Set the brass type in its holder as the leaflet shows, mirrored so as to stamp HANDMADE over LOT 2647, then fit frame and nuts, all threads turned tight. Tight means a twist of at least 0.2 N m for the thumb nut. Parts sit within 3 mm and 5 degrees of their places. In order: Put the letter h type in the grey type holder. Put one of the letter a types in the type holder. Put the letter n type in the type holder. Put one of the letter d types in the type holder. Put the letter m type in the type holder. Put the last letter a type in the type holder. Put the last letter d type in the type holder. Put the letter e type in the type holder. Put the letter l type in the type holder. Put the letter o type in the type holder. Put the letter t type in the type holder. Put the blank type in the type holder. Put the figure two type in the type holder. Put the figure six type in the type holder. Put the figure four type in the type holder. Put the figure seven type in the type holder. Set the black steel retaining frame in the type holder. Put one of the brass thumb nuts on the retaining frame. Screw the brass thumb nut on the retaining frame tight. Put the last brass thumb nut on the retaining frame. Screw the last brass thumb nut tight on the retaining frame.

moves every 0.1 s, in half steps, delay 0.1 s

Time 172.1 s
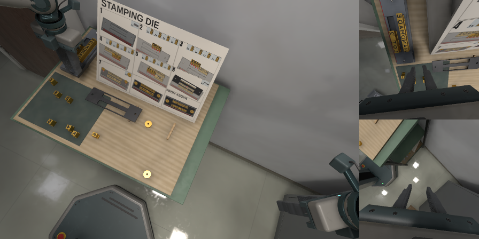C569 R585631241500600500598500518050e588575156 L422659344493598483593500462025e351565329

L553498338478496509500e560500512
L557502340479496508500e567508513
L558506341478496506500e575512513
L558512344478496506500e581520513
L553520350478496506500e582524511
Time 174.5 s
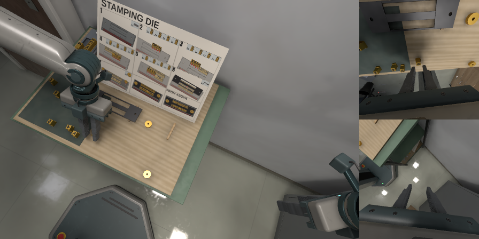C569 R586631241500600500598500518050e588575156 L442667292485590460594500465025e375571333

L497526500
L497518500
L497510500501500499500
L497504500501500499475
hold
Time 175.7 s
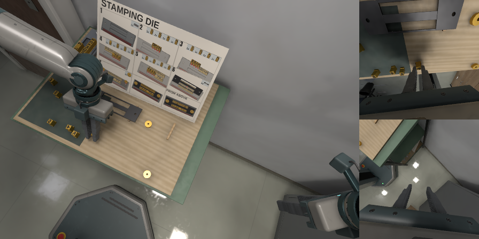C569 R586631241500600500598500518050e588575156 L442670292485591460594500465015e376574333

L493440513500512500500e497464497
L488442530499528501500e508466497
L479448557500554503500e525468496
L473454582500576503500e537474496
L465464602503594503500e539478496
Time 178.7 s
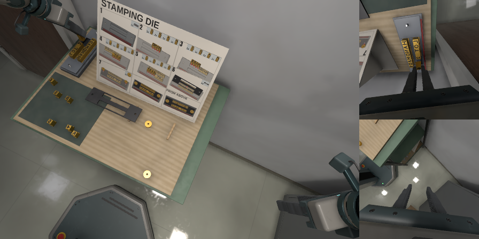C569 R585631241500600500598500518050e588575156 L421659393528590534410512541015e336568325

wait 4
L498498496
hold
L498498496
hold
hold
L499508499
L500520500
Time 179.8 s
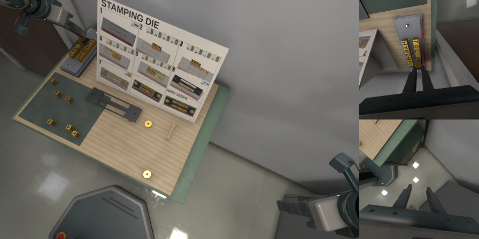C569 R585631241500600500598500518050e588575156 L421659393528590534410512541015e336568325

L500528500e517508508
L500530500e517510508
L499524499
L499516499
L496510499
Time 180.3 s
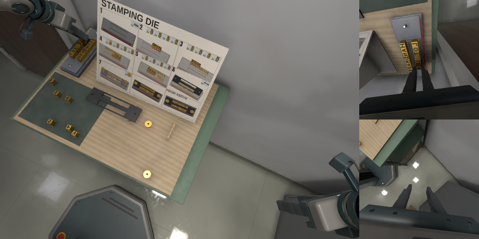C569 R585631241500600500598500518050e588575156 L421665393528590534410512541015e337570326

hold
L496502499
L496502499500500503500
L497502500503502508500
L500504497506502514500e520506508
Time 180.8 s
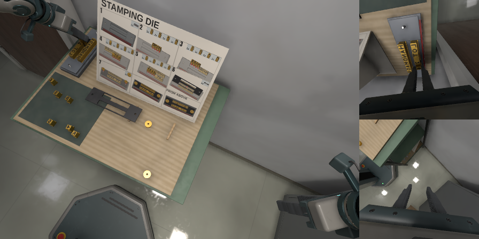C569 R585631241500600500598500518050e588575156 L420666393527590534410512541015e337571326

L500506497508500518500
L500508494509500517500e526510510
L498506493506500511500e516510507
L498502490
L497502492
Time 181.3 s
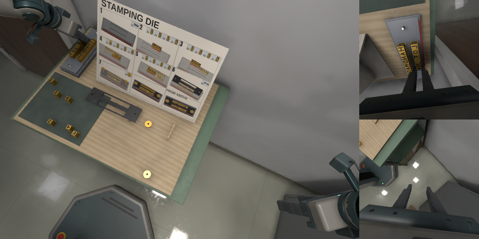C569 R585631241500600500598500518050e588575156 L421667393518590539409500542015e341572327

hold
hold
hold
L499498499500500500500
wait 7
L499498499500500500510
L499500499500500500506
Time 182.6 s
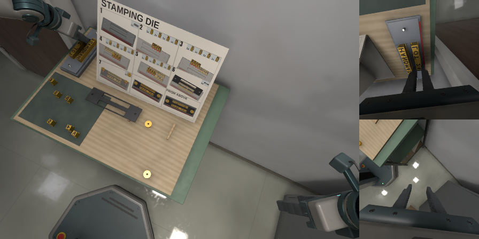C569 R585631241500600500598500518050e588575156 L421667392518590539409500542015e340572327

L497502497
hold
hold
L499498499
L499494499
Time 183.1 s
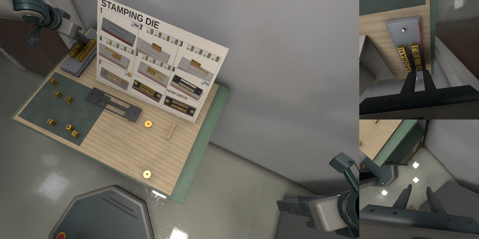C569 R585631241500600500598500518050e588575156 L420668392518590539409500542021e340572327

L499480499
L498468493499498501505
L498462476499488501500
L498464449496474502500
L497470410492452503500
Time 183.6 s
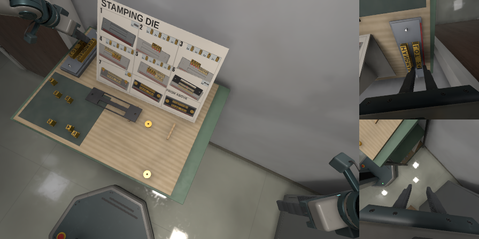C569 R585631241500600500598500518050e588575156 L420663389515591539407500537026e340569327

L496474376489434503500e521470504
L495480347484418502500e534472507
L494486333484410502500e544478511
L493492326483406501500e546484513
L493496323483406498500e546490513
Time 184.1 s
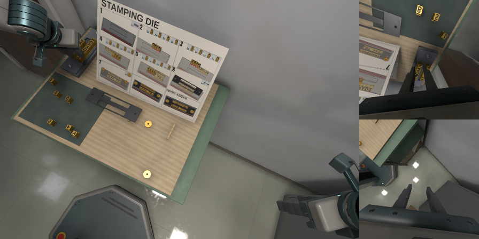C569 R585631241500600500598500518050e588575156 L420660365498594534400501492026e343565327

L493498323483406495500e544494511
L491500322484406493500
L491502322484406493500
L491508322484406491500
L493516326485408489500e524522509
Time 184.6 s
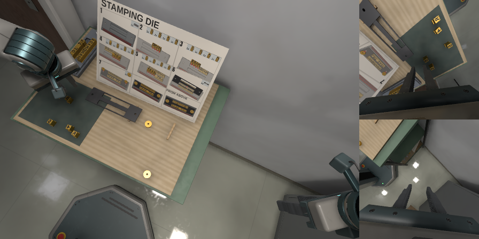C569 R586631241500600500598500518050e588575156 L419660327485597517429501429026e351565329

L493522338488412489500e524526509
L493530364490428490500e523532508
L494532398493446493500e517534508
L496526436494466495500e509526505
hold
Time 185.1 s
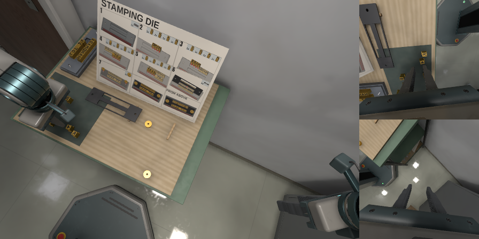C569 R586631241500600500598500518050e588575156 L419664304486599506466501406026e354569331

hold
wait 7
L497500500
hold
hold
hold
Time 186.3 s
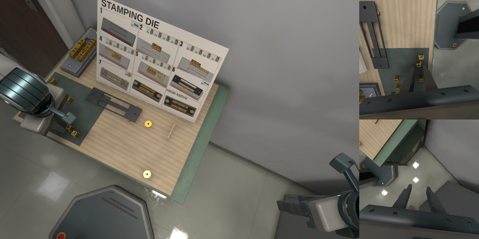C569 R586631241500600500598500518050e588575156 L419666301487599504471500404026e354571331

L497508500
L496518499500502500500
L496526499
L496530499
L497526500
L499520499
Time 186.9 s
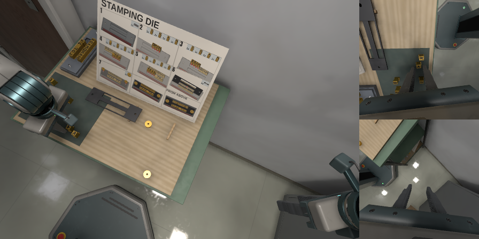C569 R586631241500600500598500518050e588575156 L418669301487599504470500404026e355573331

hold
L499504499501500499474
hold
hold
L497500500500500500500
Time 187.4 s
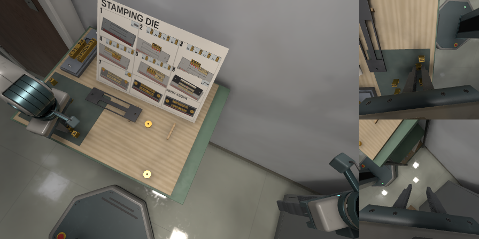C569 R586631241500600500598500518050e588575156 L418672301487599504470500404015e355575331

L497498500
L497488500
L497474500
L499456499
L497446500500502500500
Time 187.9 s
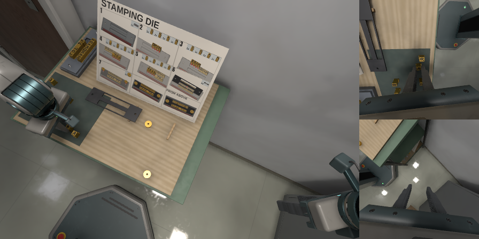C569 R586631241500600500598500518050e588575156 L418671301487599504470500404015e355574331

L499442518500512500500
L499442545501524499500
L500448588503544500500e460460487
L500454626504564498500e450468483
L501464654506578497500e448478482
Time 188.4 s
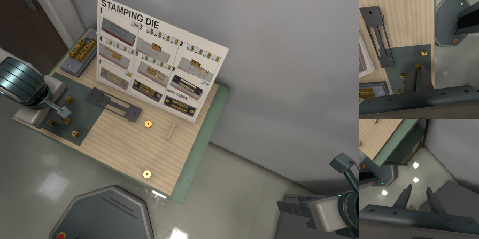C569 R586631241500600500598500518050e588575156 L419659310488599507456501410015e348566329

L501474671507588496500e446488482
L503484678508592494500e454498485
L502492680507594493500e464508488
L503496678507592493500e471514492
L503498675507590493500e486518498
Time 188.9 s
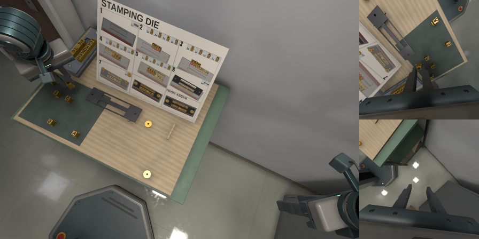C569 R585631241500600500598500518050e588575156 L420655343497599513413504450015e339565326

L501500671505590494500e500520503
L503502667504588493500e520526511
L504506663504586493500e534532516
L505510655503582491500e553538522
L505516639504574493500
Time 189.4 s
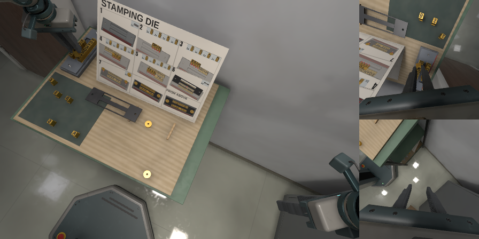C569 R585631241500600500598500518050e588575156 L421656373509599512400508503015e341569327

L504520610503560494500
L503520576503542497500
L501514542503524497500
hold
hold
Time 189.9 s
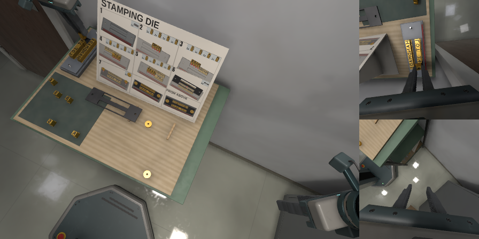C569 R585631241500600500598500518050e588575156 L421659394516598508409512540015e350575330

hold
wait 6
L499496499
hold
hold
L498508496
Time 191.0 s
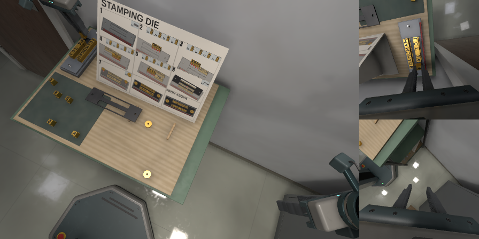C569 R585631241500600500598500518050e588575156 L422659395517598508410512541015e351576330

L497520494
L496528496
L497528497
L499524499
L499518499
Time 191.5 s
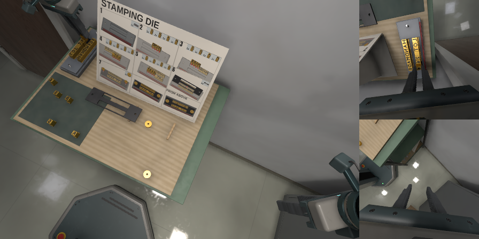C569 R585631241500600500598500518050e588575156 L421664395517598508410512541015e351578330

L496510499
L494504500
L494502500
L494502500
L497502497502500507500
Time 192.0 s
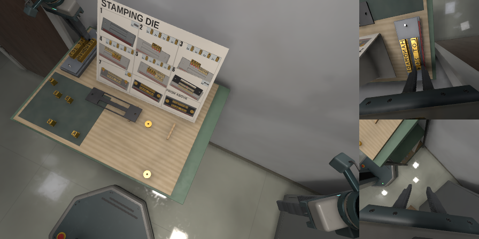C569 R585631241500600500598500518050e588575156 L421666395517598508410512541015e351579331

L499504499506500514500
L500506497508500518500e534488507
L500506494508500518500
L498504493
L497504489504500507500
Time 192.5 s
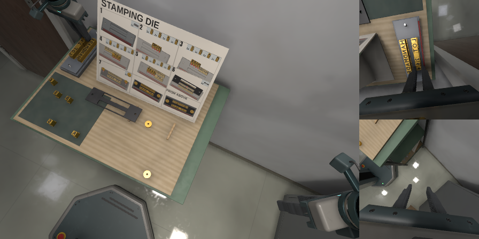C569 R586631241500600500598500518050e588574156 L421667395507599512409501542015e355577331

hold
L497500494
hold
hold
L498500496497500500510
L498500496497500500506
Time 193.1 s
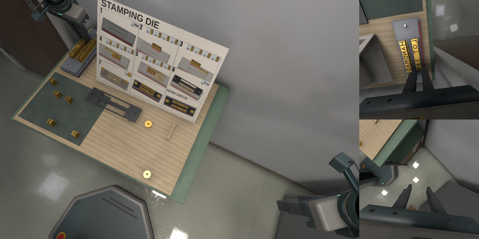C569 R585631241500600500598500518050e588574156 L421668394506599513409500542015e354577331

hold
L499498499500500500500
hold
L499496499
L499486499
L497472497
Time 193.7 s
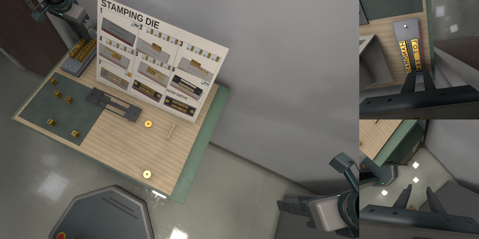C569 R585631241500600500598500518050e588574156 L421668394506599513409500542021e355577331

L494464489500494500504
L486462474497482500500
L476466447492462503500e477472492
L462470418486438503500e463464487
L450478393482418502500
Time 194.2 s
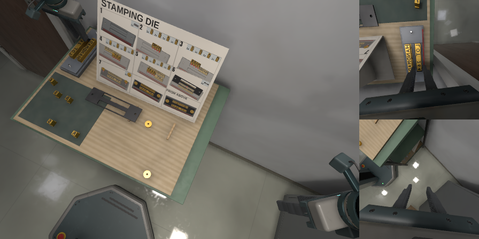C569 R585631241500600500598500518050e588574156 L418661387503599510403500526025e350572330

L442482375479404502500
L438490368477396498500
L436498363477394495500e413494468
L436508363477394492500e401504459
L437518365478396491500e397508453
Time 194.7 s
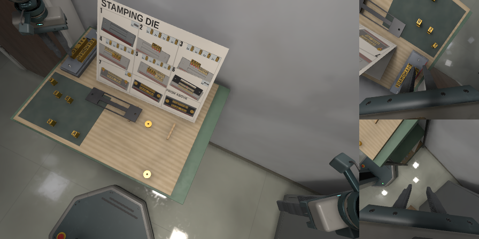C569 R585631241500600500598500518050e588575156 L408659365502600499406501466025e337569326

L445526380481408491500
L457532402484426491500
L469530433488450492500
L483520462493472496500
L492510482
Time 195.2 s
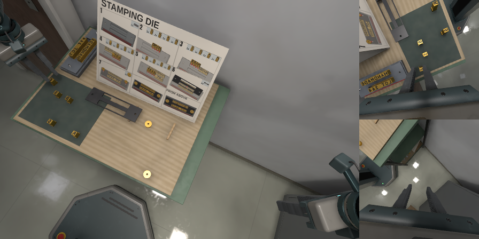C569 R585631241500600500598500518050e588575156 L399665345510599492437501423025e319572317

hold
hold
hold
L497498497
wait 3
L499508499
L497518500500502500500
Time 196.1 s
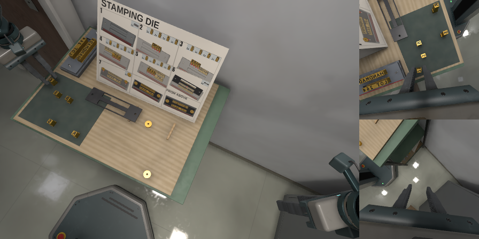C569 R585631241500600500598500518050e588575156 L399665344511599491439500421025e317573316

L497528500
L497530500
L499526499
L499520499
hold
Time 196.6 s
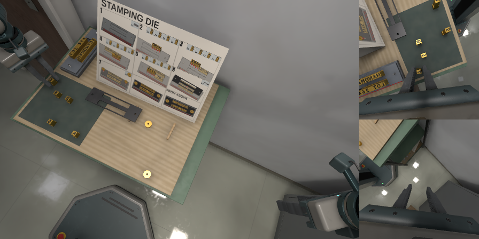C569 R585631241500600500598500518050e588575156 L398670344510599491439499421025e318575316

L499504499501500499475
hold
hold
hold
L499498499
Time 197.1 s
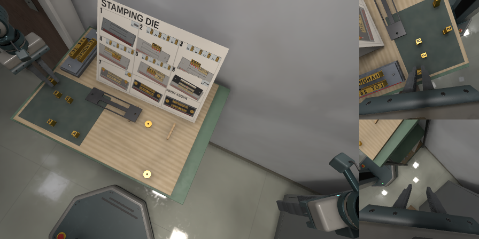C569 R585631241500600500598500518050e588575156 L399672344511599492439500421015e318576316

L499486499
L499474499
L499456499
L500446500500498500500
L509440511499486501500e510472504
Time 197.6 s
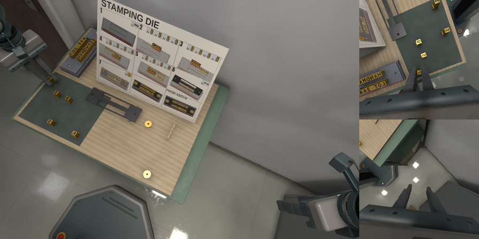C569 R585631241500600500598500518050e588575156 L398667344511599492439501421015e317574316

L519442526499470501500
L536448555496444502500
L549454579494420503500
L557464600493402502500e573478539
L559474613493392502500e581482540
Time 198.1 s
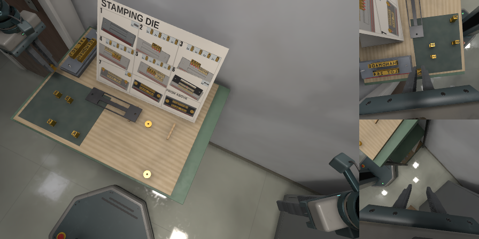C569 R585631241500600500598500518050e589575156 L404658353512599493467497406015e322570318

L556484618494386500500e586486540
L551492621496384499500e588494538
L548496622496384499500e590498535
L547500623496384496500e590506532
L545508619496386496500e593512529
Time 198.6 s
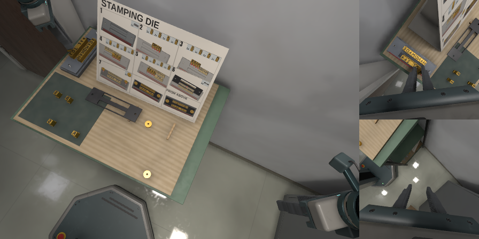C569 R585631241500600500598500518050e588575156 L415655377516599499542492410015e338567326

L541514612497390494500e596514529
L533518591498410496500
L524520569500432497500
L513516542501458499500
hold
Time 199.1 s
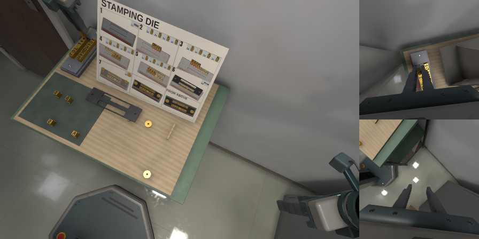C569 R586631241500600500598500518050e588575156 L422658396516598506587488453015e354570331

hold
hold
hold
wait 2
L499510499
L497520497501498499500
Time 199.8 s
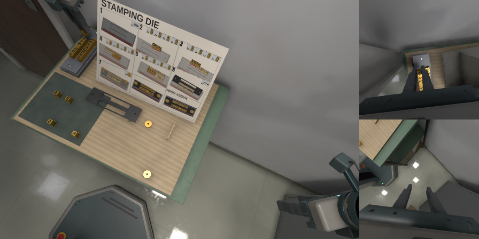C569 R585631241500600500598500518050e588575156 L423659398516598508590488458015e357571331

L497528497
L497528497
L496522496
L496514493
L496508493
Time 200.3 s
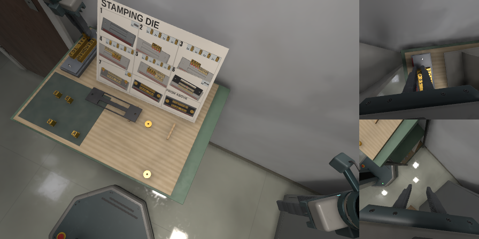C569 R585631241500600500598500518050e588575156 L423665398517598508590488459015e356573331

L497506494
L497504497
L496502499
L494500500
L494500500
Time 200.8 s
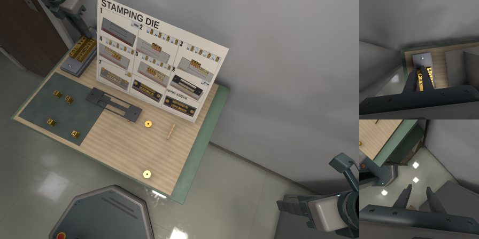C569 R585631241500600500598500518050e588575156 L422666397517598508590488459015e356574331

L496502499502500507500
L497504497505500513500
L499506499508500518500
L500508497508500518500
L500508497506500514500e533490503
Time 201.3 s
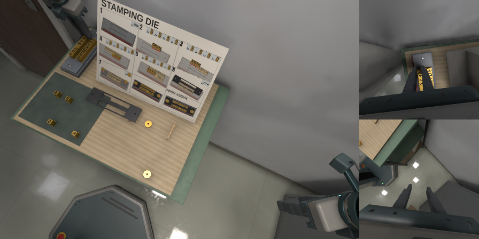C569 R586631241500600500598500518050e588575156 L422667397512599510591493459015e358573332

L499506499
L499502499
hold
hold
hold
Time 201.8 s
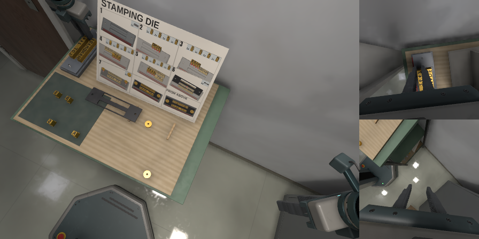C569 R585631241500600500598500518050e588575156 L423668397506599513591500459015e361572332

L496502499500500500510
L497500497500500500506
L499498499
L499496499
hold
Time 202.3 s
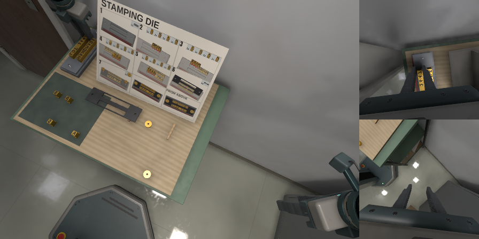C569 R585631241500600500598500518050e588575156 L422668397506599512591500459021e361572332

L499496499
L499488499
L499474499
L498464487500494500500
L496462469500486500500
L494466434497470500500
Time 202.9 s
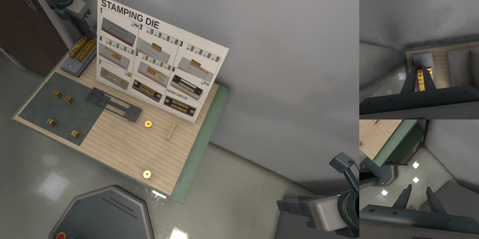C569 R585631241500600500598500518050e588575156 L423664397506599513592500460021e360569332

L492470397493450502500e459470489
L490476364490434502540
L491482346490422502540
L493488335489418500536
L496494329489416500500
